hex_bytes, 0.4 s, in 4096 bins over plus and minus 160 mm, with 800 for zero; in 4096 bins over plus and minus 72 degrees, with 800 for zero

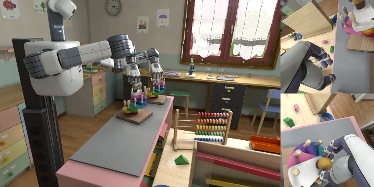R -27 303 1046, -5 99 16, 31 17 -94, 30, tips 14 23 124, 24 67 126, 5 68 125, -10 43 56, -22 42 51. L 106 322 1210, 0 100 0, -21 0 98, 22, tips 15 -28 124, 23 -65 125, 6 -65 126, -10 -40 66, -22 -39 60. Base. Camera 1322, 0 32 95, 100 -1 0

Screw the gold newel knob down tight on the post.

80E7FE7FF7F779158FA1180C7FF7FF80283280180D8137FE8037DE8648097D8848800800800800800800C5A800800800800800800800800800800800800800800800800800800
